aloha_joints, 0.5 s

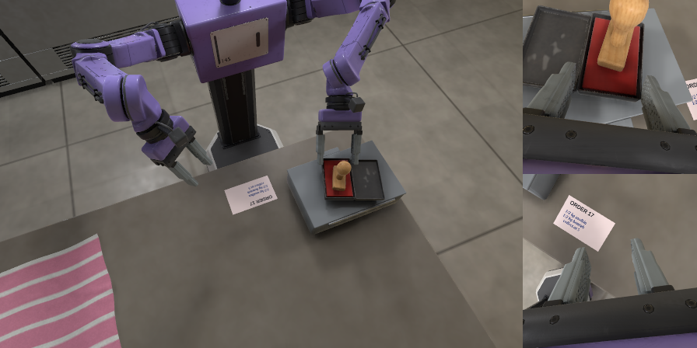R joints 130 42 73 65 91 100 -48, 627 -261 173, 38 33 -86, 66 -75 0, 48. L joints 126 30 66 86 76 52 28, 681 70 100, 73 -29 -62, -36 -93 1, 75. Torso joints 746. Camera 977 -235 768, -43 15 -89, 35 93 -2
[2.202, 0.518, 1.152, 1.503, 1.322, 0.912, 0.495, 0.80, 2.268, 0.740, 1.270, 1.128, 1.588, 1.745, -0.846, 0.51, 0.746]

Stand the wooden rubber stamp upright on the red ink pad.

[2.192, 0.527, 1.140, 1.519, 1.297, 0.897, 0.528, 0.69, 2.268, 0.740, 1.270, 1.129, 1.588, 1.745, -0.846, 0.51, 0.746]
